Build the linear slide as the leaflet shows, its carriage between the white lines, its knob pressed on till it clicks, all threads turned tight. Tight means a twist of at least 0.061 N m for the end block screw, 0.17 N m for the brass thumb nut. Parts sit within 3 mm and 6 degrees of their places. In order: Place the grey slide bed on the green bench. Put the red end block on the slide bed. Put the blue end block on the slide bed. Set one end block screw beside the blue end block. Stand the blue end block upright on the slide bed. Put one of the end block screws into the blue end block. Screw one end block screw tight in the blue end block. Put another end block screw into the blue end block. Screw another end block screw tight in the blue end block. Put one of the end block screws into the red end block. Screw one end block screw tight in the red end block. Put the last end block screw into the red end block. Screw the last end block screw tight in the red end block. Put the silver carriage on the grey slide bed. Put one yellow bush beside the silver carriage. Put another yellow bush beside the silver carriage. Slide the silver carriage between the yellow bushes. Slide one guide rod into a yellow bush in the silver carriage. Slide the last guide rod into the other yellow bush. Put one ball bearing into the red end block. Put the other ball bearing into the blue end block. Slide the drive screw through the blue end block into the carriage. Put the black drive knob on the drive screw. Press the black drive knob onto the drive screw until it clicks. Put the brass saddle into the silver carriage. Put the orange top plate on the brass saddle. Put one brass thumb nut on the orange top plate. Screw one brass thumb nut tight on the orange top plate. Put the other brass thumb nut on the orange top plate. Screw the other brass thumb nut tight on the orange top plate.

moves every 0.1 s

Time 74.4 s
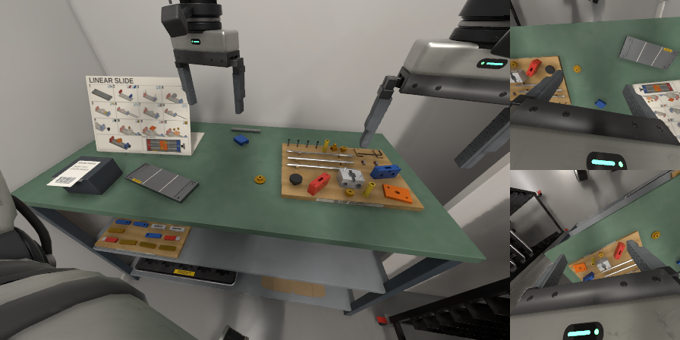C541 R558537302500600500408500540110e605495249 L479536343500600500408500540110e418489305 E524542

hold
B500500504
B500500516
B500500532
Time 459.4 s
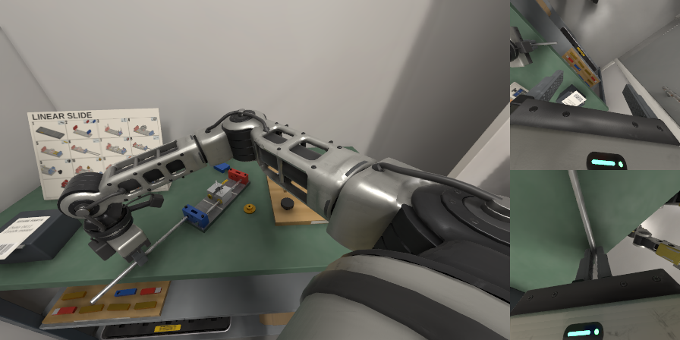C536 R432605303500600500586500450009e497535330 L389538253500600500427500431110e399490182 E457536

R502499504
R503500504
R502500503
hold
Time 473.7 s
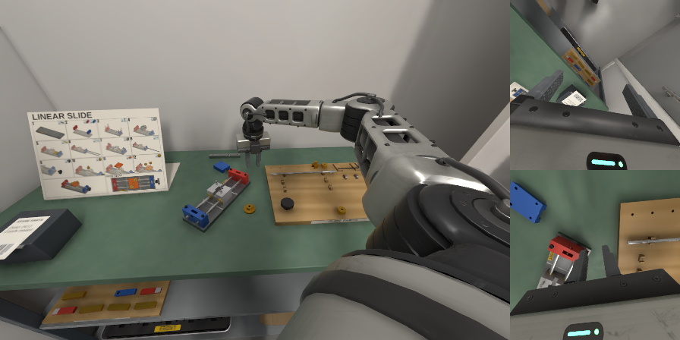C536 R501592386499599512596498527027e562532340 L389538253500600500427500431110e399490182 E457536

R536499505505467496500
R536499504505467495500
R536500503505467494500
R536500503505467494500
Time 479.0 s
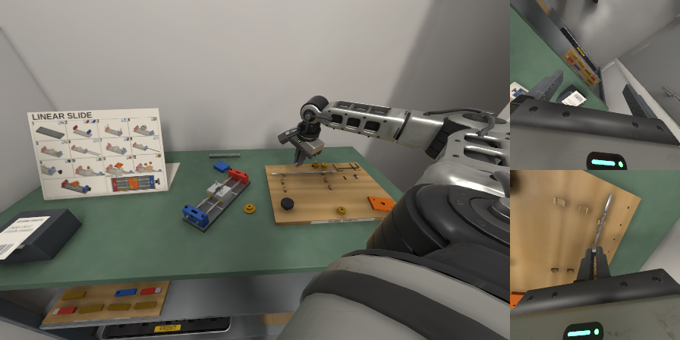C536 R538588383499597525449478583007e594534320 L389538253500600500427500431110e399490182 E457536

R449499499493529507500
R448499499493529506500
R448500499493529505500e459494528 Le500500501
R448500500493529504500
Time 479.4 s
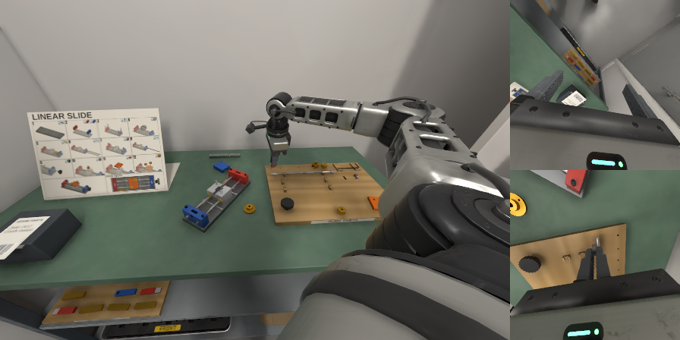C536 R515587383500599514492486599007e578532333 L389538253500600500427500431110e399490182 E457536

R448500500493529504500
R448502499493529503500
R449503499494529502500
R454505499494527501500
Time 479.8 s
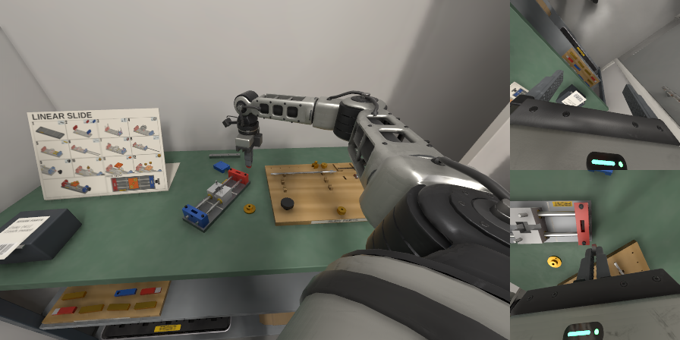C536 R493588382500600504535496594007e556531342 L389538253500600500427500431110e399490182 E457536

R461507499495523501500
R477504500497513501500
hold
R500500500
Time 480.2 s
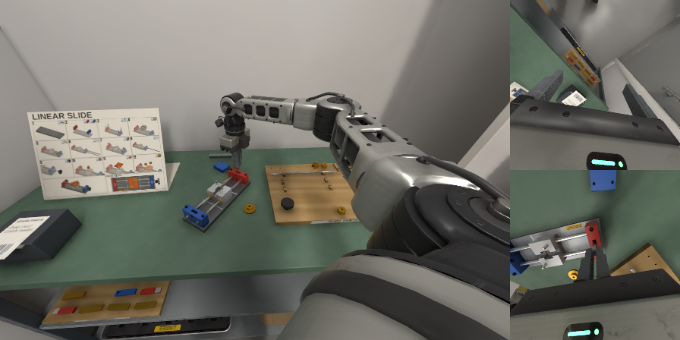C536 R485590382500600499550501587007e545532343 L389538253500600500427500431110e399490182 E457536

R500500500501500500500
hold
hold
R501500500
hold
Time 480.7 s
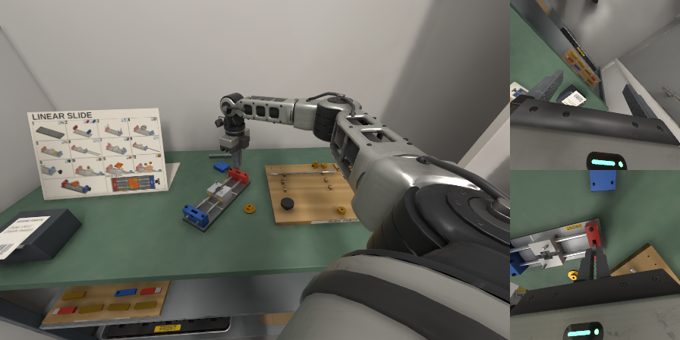C536 R485590382500600500550500587007e545532343 L389538253500600500427500431110e399490182 E457536

R500500500503500498500
R500501499508500495500
R500502499512500493500
R500502499512500493500
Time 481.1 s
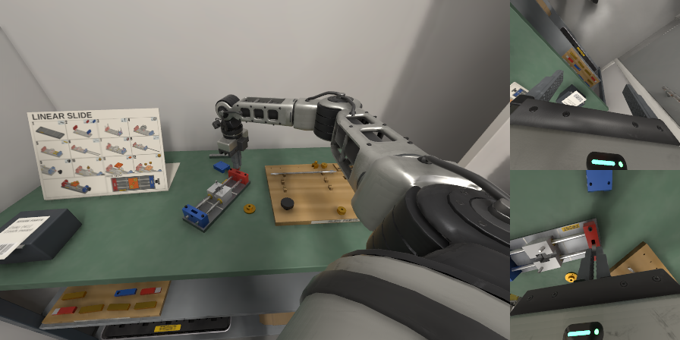C536 R485590382506599511550487586007e545531343 L389538253500600500427500431110e399490182 E457536

R500503499509500494500
R500505500
R500506500
R500505500
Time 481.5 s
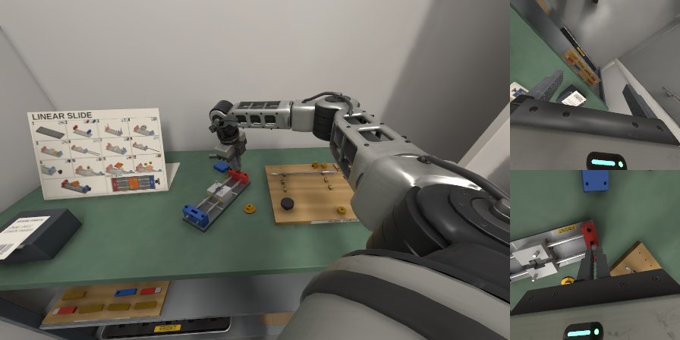C536 R485592382512598519549478585007e544532343 L389538253500600500427500431110e399490182 E457536

R500503500
R500503500
R500503499
R499501498
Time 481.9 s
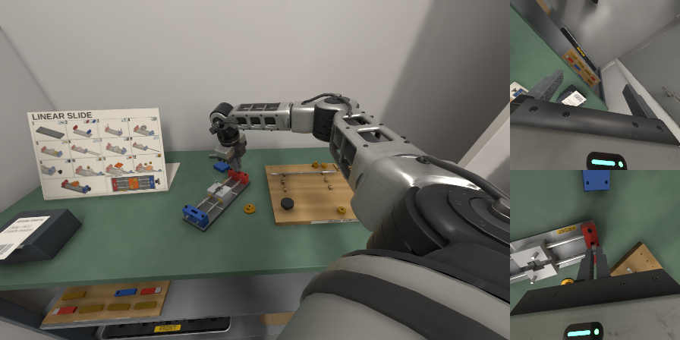C536 R485593382512598519549478584007e544532343 L389538253500600500427500431110e399490182 E457536

R499501499497500502500
R500500501492500505500
R502500502489500507500
R502501502488500507500
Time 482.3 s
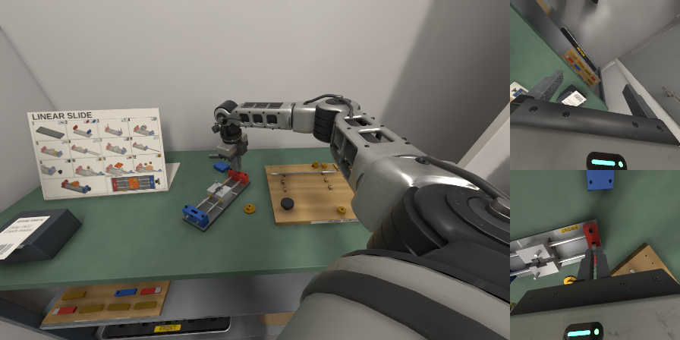C536 R485594382505599509550490586007e545533343 L389538253500600500427500431110e399490182 E457536

R501501502491500505500
R501502501495500503500
R500502501
hold
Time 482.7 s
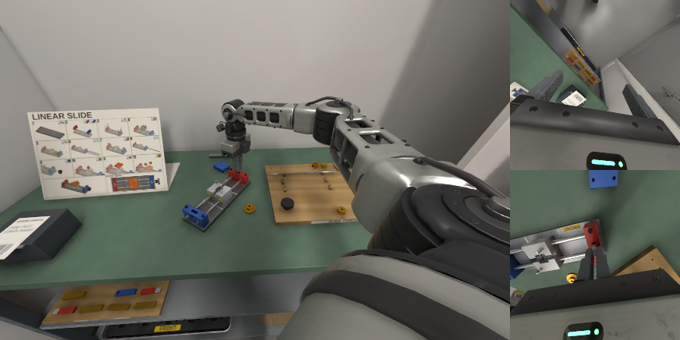C536 R485594382500600499550501587007e545534343 L389538253500600500427500431110e399490182 E457536

hold
hold
R501503500
R501506500
R500507500
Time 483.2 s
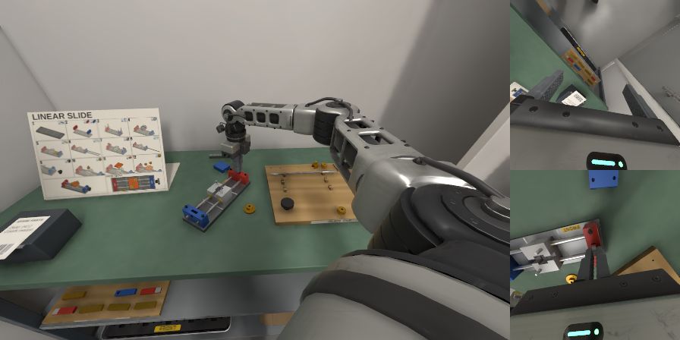C536 R485595382500600500550500587007e545535343 L389538253500600500427500431110e399490182 E457536

R500507500
R501505500
R501502500500500499510
R501500500500500499508
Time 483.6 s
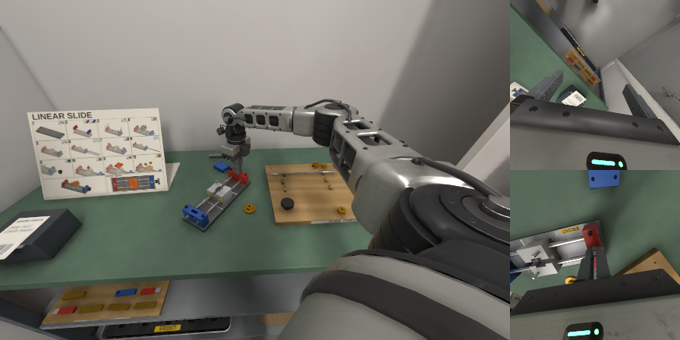C536 R485597382500600500550500587007e545535343 L389538253500600500427500431110e399490182 E457536

hold
hold
hold
R500500500
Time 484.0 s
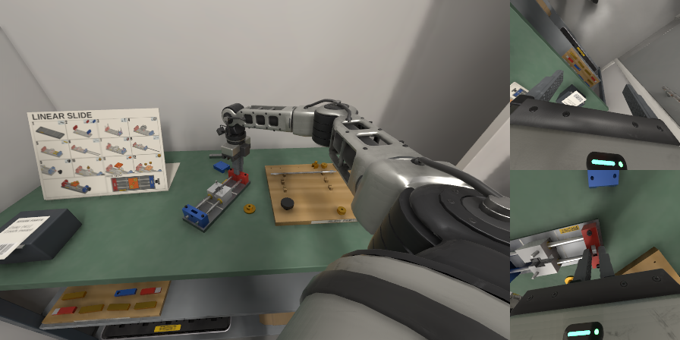C536 R485597382501600500550500587015e545535343 L389538253500600500427500431110e399490182 E457536

hold
hold
hold
R500497500
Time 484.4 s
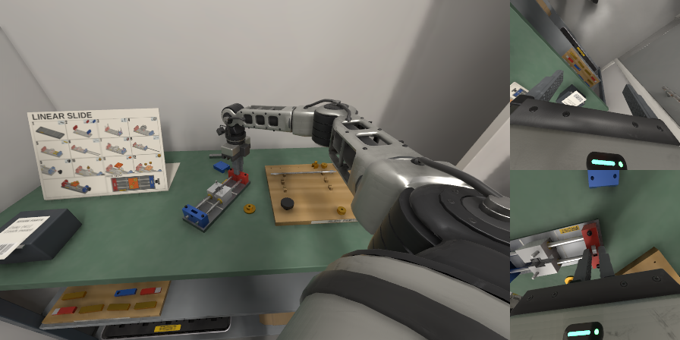C536 R485597382501600500550500587015e545535343 L389538253500600500427500431110e399490182 E457536

R502494501500501501512
R515490505500505501500
R530489509500508500500
R542491511500510500500
